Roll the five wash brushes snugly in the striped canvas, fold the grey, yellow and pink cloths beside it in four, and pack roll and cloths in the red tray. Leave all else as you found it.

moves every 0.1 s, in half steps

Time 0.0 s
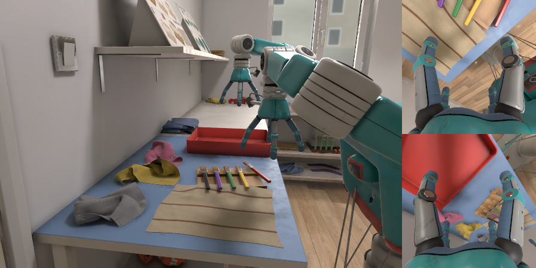C514 R540537525501600501483501401126t500427623i572500623m500572623r428500623e606496552 L548552424500600500517500599126t500573623i573500623m500427623r427500623e552512353

R503496499 L502498501t500499500i499500500m500501500r501500500
L495498506500502500500t500495500i495500500m500505500r505500500
L483500514500506500500t500494500i494500500m500506500r506500500
L475502522500508500500t500491501i493500501m500507501r507500501
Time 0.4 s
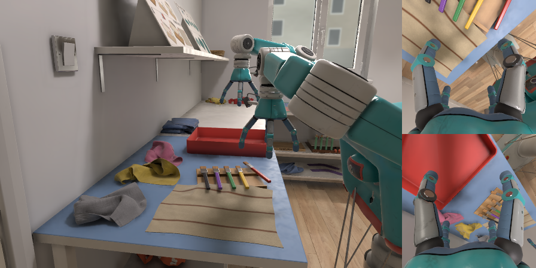C514 R540536525501600501483501401126t500427623i572500623m500572623r428500623e606496552 L546552426500600500519500598122t500568623i567500623m500433623r433500623e551513355

R500498500 L473504525500508500500t500490502i485500503m500515503r515500503
L474504524500510500500t500499500i497500500m500503500r503500500
L472504523499510502500t500494499i491500499m500509499r509500499
L472504523499508502500t500494499i494500498m500506498r506500498
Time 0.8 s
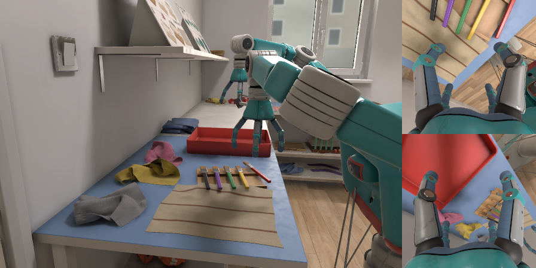C514 R540537525501600501483501401126t500427623i572500623m500572623r428500623e606496552 L540553431500600500526500597105t500560624i558500624m500442624r442500624e549515360

L474504524500508500500t500492499i492500499m500508499r508500499
L474506524500510500500t500493499i490500499m500510499r510500499
L474506524502510501500t500493500i489500500m500511500r511500500
L474506524502508501500t500493500i488500500m500512500r512500500
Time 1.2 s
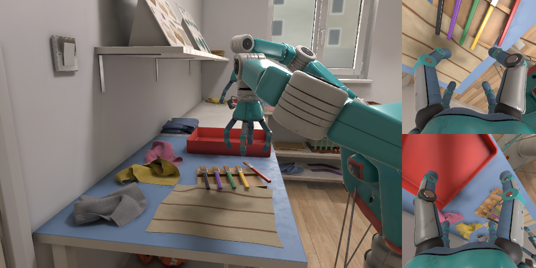C514 R540537525501600501483501401126t500427623i572500623m500572623r428500623e606496552 L534555436500600500533500595084t500551623i547500623m500453623r453500623e548517366

L474506524500508500500t500493500i488500500m500512500r512500500
L473506521499508502500t500493500i488500500m500512500r512500500
L473508521499508502500t500493500i489500500m500511500r511500500
L475508522500510500500t500490500i488500500m500512500r512500500
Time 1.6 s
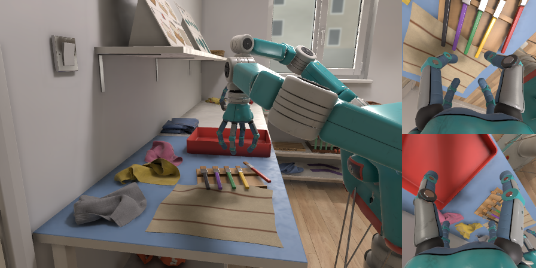C514 R540537525501600501483501401126t500427623i572500623m500572623r428500623e606496552 L527557441500600500538500592063t500542623i534500623m500466623r466500623e547518372

L474510524500510500500t500488500i495500500m500505500r505500500
L475512522500508500500t500488500i494500500m500506500r506500500
L475512522502508501500t500490499i497500499m500503499r503500499
L475512522502510501500t500492498i483500495m500517495r517500495
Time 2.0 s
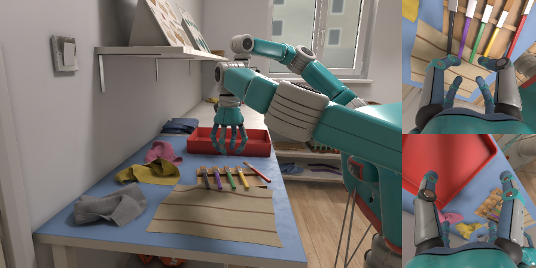C514 R540537525501600501483501401126t500427623i572500623m500572623r428500623e606496552 L522560446500600500544500590043t500529623i527500623m500473623r473500623e547521379

L477512523499510502500t500497500i498500500m500502500r502500500
L478514521499508502500t500492498i489500496m500511496r511500496
L478514521500508500500t500483493i480500490m500520490r520500490
L477518518500508500500t500500501i505500502m500495502r495500502
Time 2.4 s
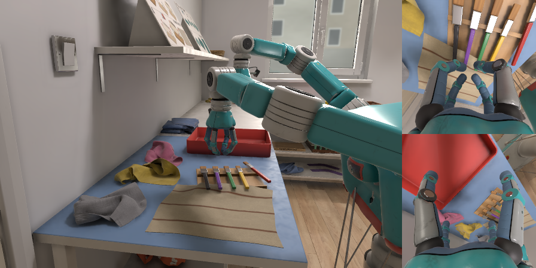C514 R540537525501600501483501401126t500427623i572500623m500572623r428500623e606496552 L516564451501600500550500586014t500517619i511500617m500489617r489500617e547523386

L478518519500510500500
L478520519502510501500
L481522518501508503500i508500502m500492502r492500502
L482524516499508502500
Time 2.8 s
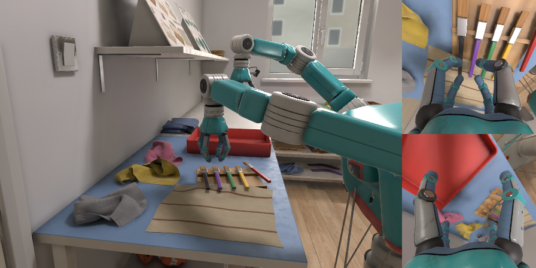C514 R540537525501600501483501401126t500427623i572500623m500572623r428500623e606496552 L512569454500600500556500583037t500525623i525500623m500475623r475500623e548527392

L482526516500510500500
L485526513500510500500
L486528511500508500500
L489530510500508500500
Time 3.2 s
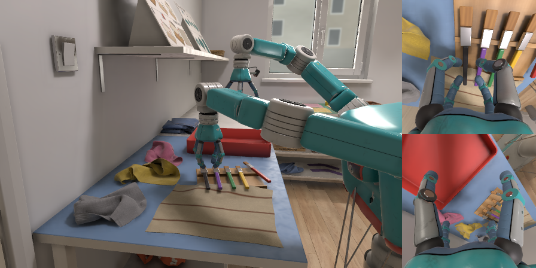C514 R540537525501600501483501401126t500427623i572500623m500572623r428500623e606496552 L508576457500600500561500579038t500526623i526500623m500474623r474500623e549531398

L491532509500508500500
L494522504499506502500
L499508502
hold
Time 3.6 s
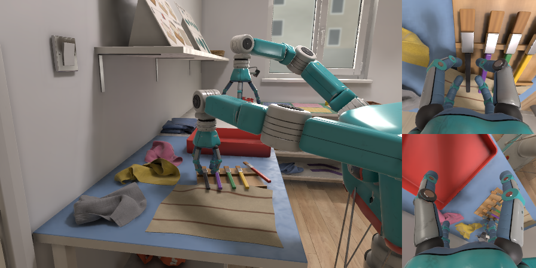C514 R540537525501600501483501401126t500427623i572500623m500572623r428500623e606496552 L507580458500600499564501577038t500526623i526500623m500474623r474500623e549534400

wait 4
L503494499
hold
hold
hold
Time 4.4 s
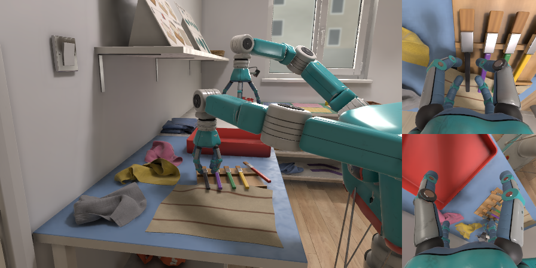C514 R540537525501600501483501401126t500427623i572500623m500572623r428500623e606496552 L507580458500600499564501577038t500526623i526500623m500474623r474500623e549533400

L500504500
L500514500503502499500
L498520499
L498520499
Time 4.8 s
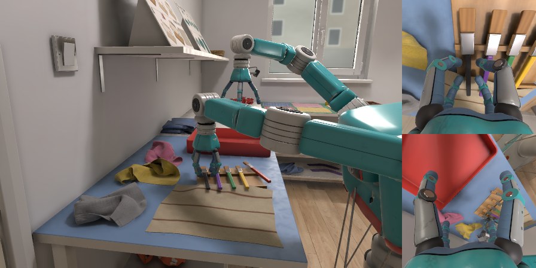C514 R540537525501600501483501401126t500427623i572500623m500572623r428500623e606496552 L506583458500600501565499576038t500526623i526500623m500474623r474500623e549535399

L500518500
L500516500
L499510497
hold
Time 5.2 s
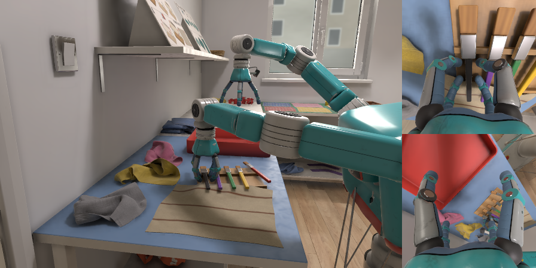C514 R540537525501600501483501401126t500427623i572500623m500572623r428500623e606496552 L506586458500600500565499576038t500526623i526500623m500474623r474500623e548537399

hold
Lt500495500i496500500m500504500r504500500
Li495500500m500505500r505500500
Lt500494500i495500500m500505500
Lt500494500i495500500m500505500r505500500
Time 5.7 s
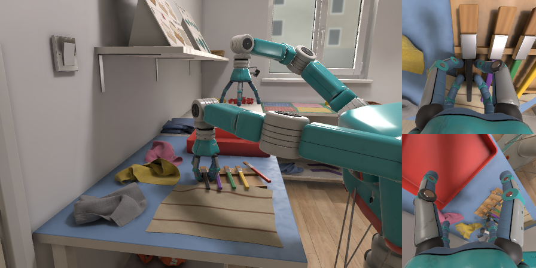C514 R540537525501600501483501401126t500427623i572500623m500572623r428500623e606496552 L506586458500600500565499576029t500521623i522500623m500478623r478500623e548537399

Lt500495500i495500500m500505500r505500500
Lt500495500i495500500m500505500r505500500
Lt500494500i495500500m500505500r505500500
Lt500496500i495500500m500505500r505500500
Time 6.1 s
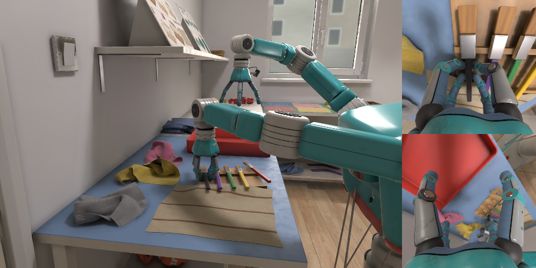C514 R540537525501600501483501401126t500427623i572500623m500572623r428500623e606496552 L506586458500600501565499576019t500515624i517500624m500483624r483500623e548537399

L502498501t500500499i500500499m500501500r505500500
L502498501t500496498i496500498m500504498r503500498
Lt500492497i491500496m500509496r507500496
Lt500489495i486500493m500514493r511500493
Lt500489495i485500493m500515493r513500494
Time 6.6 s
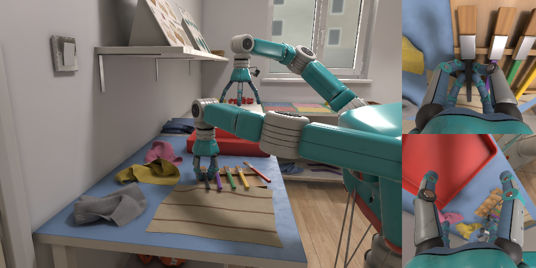C514 R540537525501600501483501401126t500427623i572500623m500572623r428500623e606496552 L506587458500600500565499576016t500513624i516500623m500484623r486500623e548537399

Lr512500494
hold
hold
L506478487
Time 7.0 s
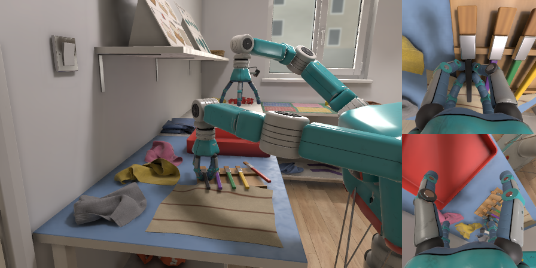C514 R540537525501600501483501401126t500427623i572500623m500572623r428500623e606496552 L506586458500600500565499576015t500513623i516500623m500485623r486500622e548537399

L510460474
L514458463500504500500
L518468455500506500500
L520478450500508500500
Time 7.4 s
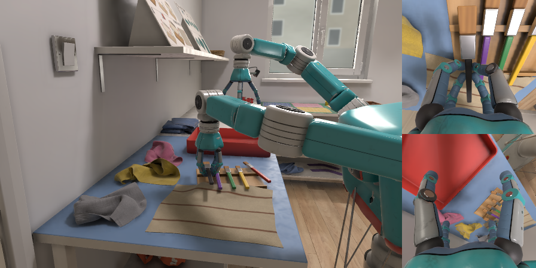C514 R540537525501600501483501401126t500427623i572500623m500572623r428500623e606496552 L509579450500600501567500574015t500513623i515500623m500485623r486500622e546533389

L522484446500510500500
L522488446500512500500
L520492445500512500500
L520496445498510499500
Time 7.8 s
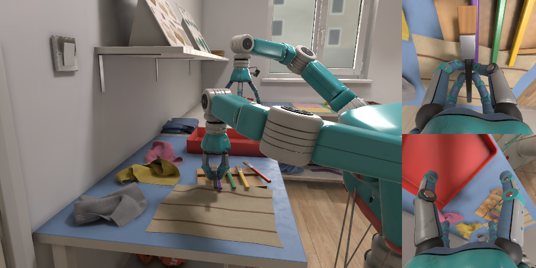C514 R540537525501600501483501401126t500427623i572500623m500572623r428500623e606496552 L513577438499600501573500568015t500513623i515500623m500485623r486500622e544531374

L520498445499510497500
L520502445501510498500
L520504445500512500500
L521508448500512500500
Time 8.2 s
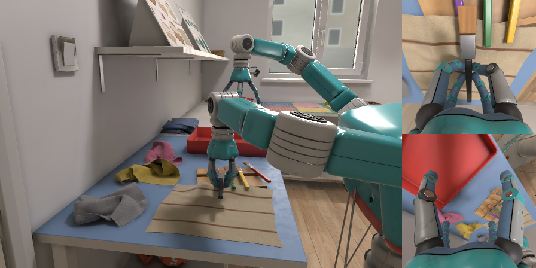C514 R540537525501600501483501401126t500427623i572500623m500572623r428500623e606496552 L517579426500600500578500562015t500513623i515500623m500485623r486500622e544531361

L521512448500510500500e507502444
L518520449498508499500e511500446
L518526455498508499500e509508456
L514532464i487500494m501514493r511500495
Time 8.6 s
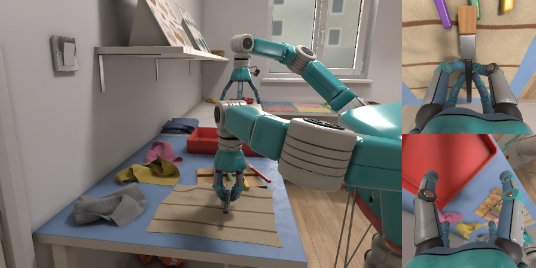C514 R540536525501600501483501401126t500427623i572500623m500572623r428500623e606496552 L521584416500600500582500557015t500513623i515500623m500485623r486500622e546532350

L510542472
L504526486m501514493
L503508497m501514493
Lm501513493r512500494
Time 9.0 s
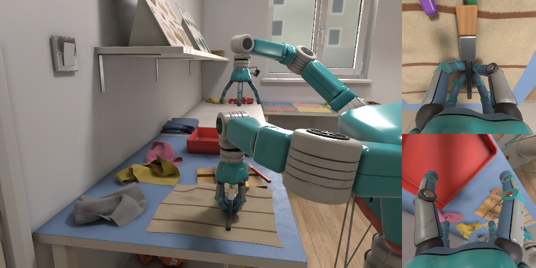C514 R540537525501600501483501401126t500427623i572500623m500572623r428500623e606496552 L522589414500600500582500557015t500513623i515500623m500485623r486500623e546535346

Lm501513493
Lm501513493
Lm501513493
Lm501513493
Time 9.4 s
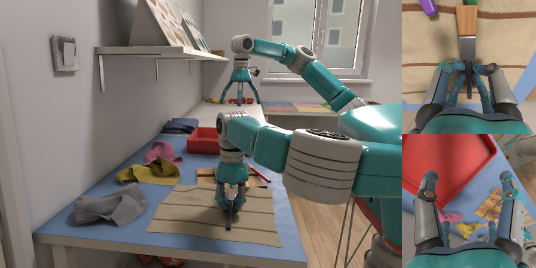C514 R540537525501600501483501401126t500427623i572500623m500572623r428500623e606496552 L522589414500600500582500557015t500513623i515500623m500485623r486500623e546535346

Lm501513493
Lm501513493
L503496499m502513493
L503494499m502513493
L500492500m502513493
L500492500m502513493
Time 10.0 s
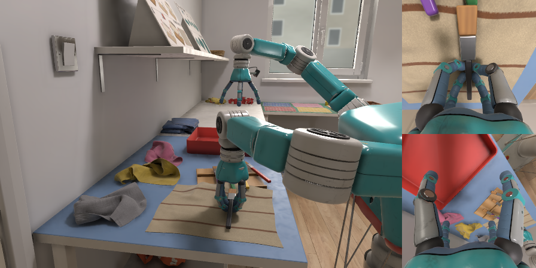C514 R540537525501600501483501401126t500427623i572500623m500572623r428500623e606496552 L522588414500600500582500557015t500513623i515500623m500485623r486500623e546535346

L502492501m502513493
Lm502513493
L502494501m502513493
L501492498i487501494m502513493r512501494
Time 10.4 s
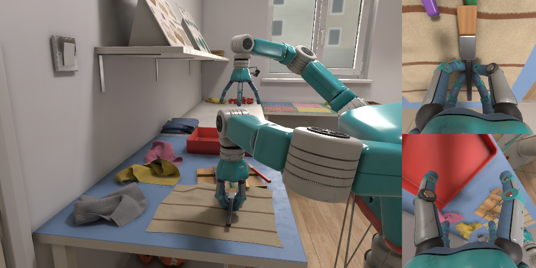C514 R540537525501600501483501401126t500427623i572500623m500572623r428500623e606496552 L522587414500600500582500557014t500513623i515500623m500485623r486500623e546535346

L501492498i487501494m502513493r512501494
L502494496i487501494m502513493r512501494
L501496494i487501494m502513493r512501494
L500498489i487501494m502513493r512501494
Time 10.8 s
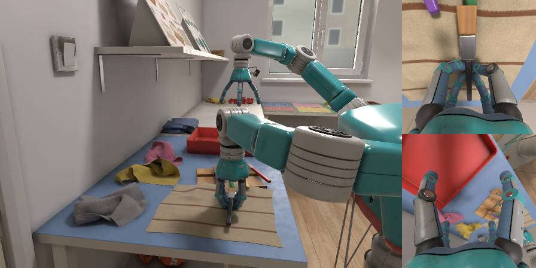C514 R540537525501600501483501401126t500427623i572500623m500572623r428500623e606496552 L522587413500600500582500557014t500513623i515500623m500485623r486500623e547534345

L499498487i487501494m502513493r512501494
L500500491i487501494m502513493r512501494
L502504496i487501494m502513493r512501494
L503508499i487501494m502513493r512501494
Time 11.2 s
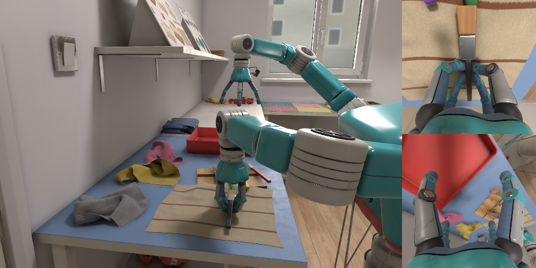C514 R540537525501600501483501401126t500427623i572500623m500572623r428500623e606496552 L522588411500600500582500557014t500513623i515500623m500485623r486500623e547535344

L500508500i487501494m502513493r512501494
L500506500i487501494m502513493r512501494
Li487501494m502513493r512501494
Li488501494m502513493r512501494
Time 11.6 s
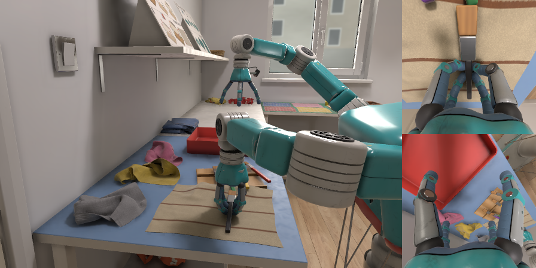C514 R540537525501600501483501401126t500427623i572500623m500572623r428500623e606496552 L521589411500600500582500557014t500513623i515500623m500485623r486500623e547535344

Li488501494m502513493r512501493
Li488501494m502513493r512501493
Li488501495m502513494r512501494
Li488501494m502513493r511501494
Li488501494m502513493r511501494
Li488501494m502513493r511501494
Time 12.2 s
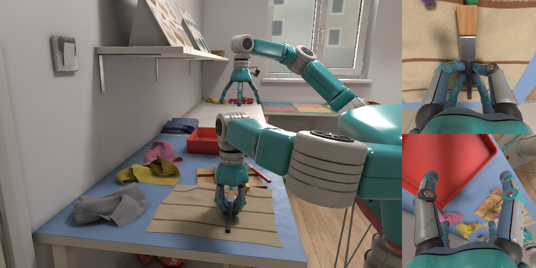C514 R540537525501600501483501401126t500427623i572500623m500572623r428500623e606496552 L521589411500600500582500557015t500513623i515500623m500485623r486500623e547535344

Li488501494m502513493r511501494
Li488501494m502513493r511501494
Li488501494m502513493r511501494
Li488501494m502513493r511501494
Li488501494m502513493r511501494
Li488501494m502513493r511501494
Li488501494m502513493r511501494
Li488501494m502513493r511501494
Lt500490494i488501495m502513493r511501494
Li488501495m502513493r511501494
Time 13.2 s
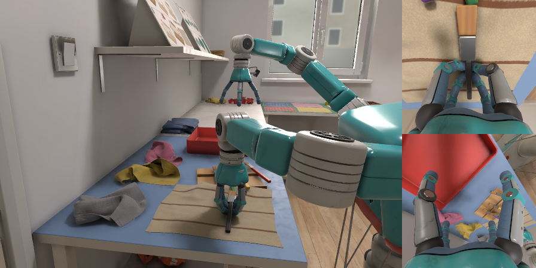C514 R540537525501600501483501401126t500427623i572500623m500572623r428500623e606496552 L521589411500600500582500557014t500513623i515500623m500485623r486500623e547535344

Li488501495m502513494r511501495
Li488501494m502513493r511501494
Li488501494m502513493r511501494
Li488501494m502513493r511501494
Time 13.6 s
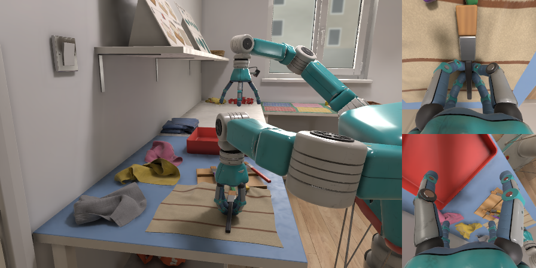C514 R540537525501600501483501401126t500427623i572500623m500572623r428500623e606496552 L521589411500600500582500557014t500513623i515500623m500485623r486500622e547535344

Li488501494m502513493r511501494
Li488501494m502513493r511501494
Li488501495m502513493r511501494
Li488501495m502513493r511501494
Li488501495m502513493r511501494
Lt501490495i488501494m502513493r511501494
Li488501494m502513493r511501494
Li488501494m502513493r511501494
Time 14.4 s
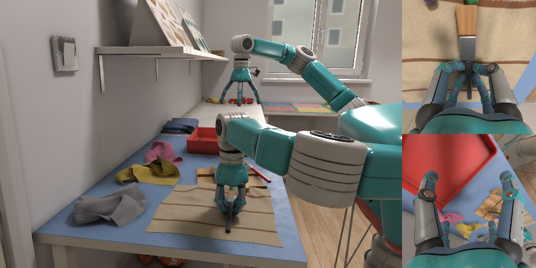C514 R540537525501600501483501401126t500427623i572500623m500572623r428500623e606496552 L521589411500600500582500557014t500513623i515500623m500485623r486500622e547535344

Li488501494m502513493r511501494
Li488501495m502513493r511501495
Li488501495m502513493r511501495
Li488501495m502513493r511501495
Li488501494m502513493r511501494
Li488501494m502513493r511501494
Li488501494m502513493r511501494
Li488501495m502513493r511501495
Li488501495m502513493r511501495
Li488501495m503513493r511501495
Li488501494m503513493r511501494
Li488501494m503513493r511501494
Li488501494m503513493r511501494
Li488501495m503513493r511501495
Li488501495m503513493r511501495
Li488501495m503513493r511501495
Li488501494m503513493r511501494
Lt501491496i488501494m503513493r511501494
Lt501491496i488501494m503513493r511501494
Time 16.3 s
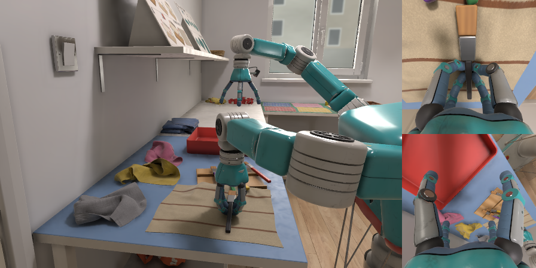C514 R540537525501600501483501401126t500427623i572500623m500572623r428500623e606496552 L521589411500600500582500557014t500513623i515500623m500485623r486500623e547535344

Li488501495m503513493r511501495
Lt501490495i488501495m503513493r511501494
Lt501490495i488502495m503513493r511501494
Lt501490495i488502494m503513493r511502494
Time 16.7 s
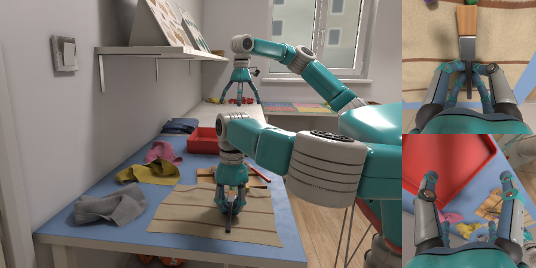C514 R540537525501600501483501401126t500427623i572500623m500572623r428500623e606496552 L521589411500600500582500557014t500513623i515500623m500485623r486500623e547535344

Lt501490495i488502494m503513493r511502494
Li488502494m503513493r511502494
Li488502494m503513493r511502494
L503494499i488502494m503513493r511502494
L503490499i488502494m503513493r511502494
L502486501t501490495i488502494m503513493r511502494
L502486501t501490495i488502494m503513493r511502494
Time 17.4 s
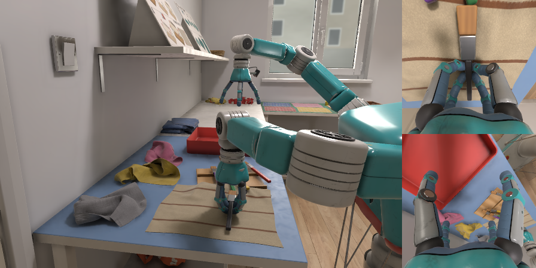C514 R540537525501600501483501401126t500427623i572500623m500572623r428500623e606496552 L521588411500600500582500557014t500513623i515500623m500485623r486500622e547535344

L502486501t501490495i488502495m503513493r511502495
L500486500t501490495i488502495m503513493r511502495
L500486500t501490495i488502494m503513493r511502494
L501488498t501490495i488502494m503513493r511502494
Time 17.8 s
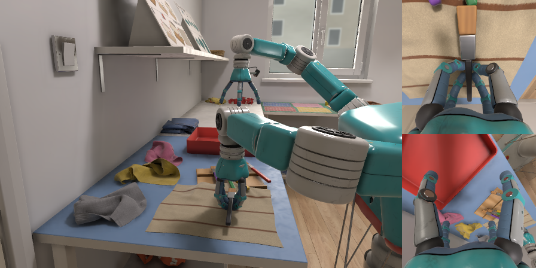C514 R540537525501600501483501401126t500427623i572500623m500572623r428500623e606496552 L521585411500600500582500557014t500513623i515500623m500485623r486500622e547534344

L503488499t501490495i488502494m503513493r511502495
L502488501t501490495i488502494m503513493r510502495
L502490501t501490495i488502494m503513493r510502495
Lt501490495i488502494m503513493r511502495
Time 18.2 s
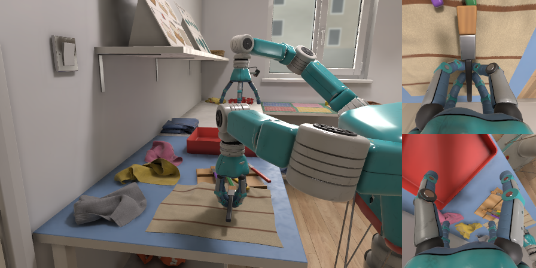C514 R540537525501600501483501401126t500427623i572500623m500572623r428500623e606496552 L521584412500600500582500557014t500513623i515500623m500485623r486500622e547533344

Lt501490495i488502494m503513493r511502495
Lt501490495i488502494m503513493r510502495
Lt501490495i488502494m503513493r510502495
L509498500t501490495i488502494m503513493r510502495
L515498500t501490495i488502494m503513494r510502495
L520498500t501490495i488502494m503513494r510502495
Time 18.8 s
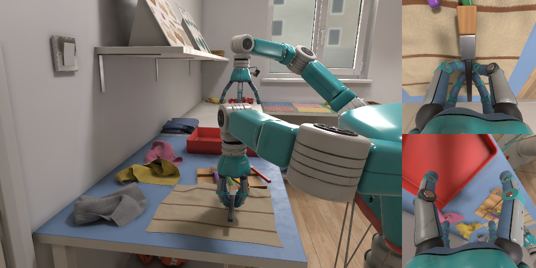C514 R540537525501600501483501401126t500427623i572500623m500572623r428500623e606496552 L523584412500600500582500557014t500513623i515500623m500485623r486500622e547533344

L520500500t501490495i488502494m503513494r510502495
L520504500t501490495i487502494m503513493r510502495
L517506501t501490495i487502494m503513493r510502495
L515510500t501490495i487502494m503513493r510502495
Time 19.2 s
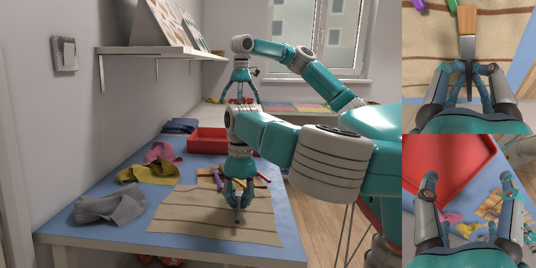C514 R540537525501600501483501401126t500427623i572500623m500572623r428500623e606496552 L527585412500600500582500557014t500513623i515500623m500485623r486500622e548533343

L512512499t501490495i487502494m503513493r510502495
L509514500t501490495i487502494m503512493r510502495
L506514501t501492496i490502495m503510495r508502496
L504510502t500497499i496501499m501504499r503501499
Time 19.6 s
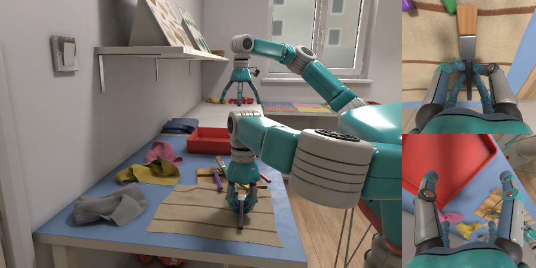C514 R540537525501600501483501401126t500427623i572500623m500572623r428500623e606496552 L528588412500600500582500557015t500513623i515500623m500485623r486500623e548535342

Lt500501500i501500500m500499500r499500500
Lt500502500i502500500m500498500r498500500
Lt500503500i503500500m500497500r497500500
Lt500504500i504500500m500496500r496500500
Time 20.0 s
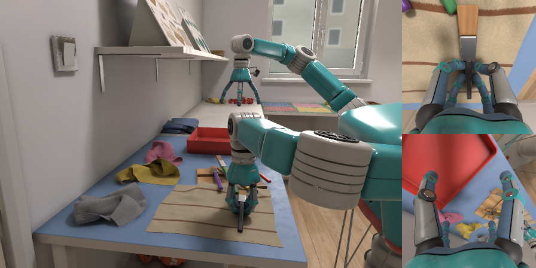C514 R540537525501600501483501401126t500427623i572500623m500572623r428500623e606496552 L528589412500600500582500557020t500516623i518500623m500483623r483500623e548535342

hold
hold
Lt500502500i501500500m500499500
hold
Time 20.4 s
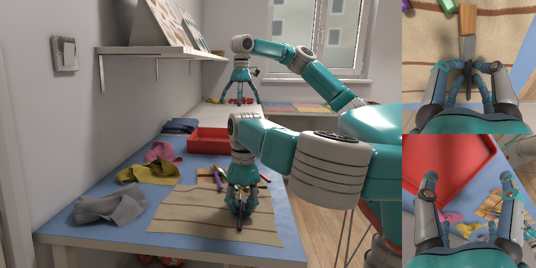C514 R540537525501600501483501401126t500427623i572500623m500572623r428500623e606496552 L528589412500600500582500557026t500519623i520500623m500480623r480500623e548535342

hold
hold
L500478509
L500458520502498501500
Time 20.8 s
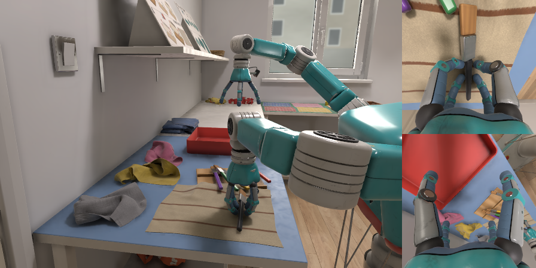C514 R540537525501600501483501401126t500427623i572500623m500572623r428500623e606496552 L528588412500600500582500557027t500520623i520500623m500480623r480500623e547535343

L499456532
L497466540500496500500
L495472546500490500500
L496476549500486500500
